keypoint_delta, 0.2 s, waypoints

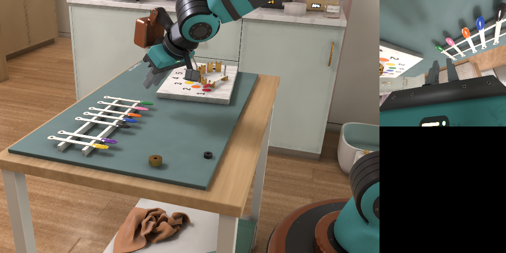R -80 326 958, -46 79 41, -66 1 -75, 19. Camera 1138, 2 42 91, 100 -4 0

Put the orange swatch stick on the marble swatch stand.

R482503484478502477491502467
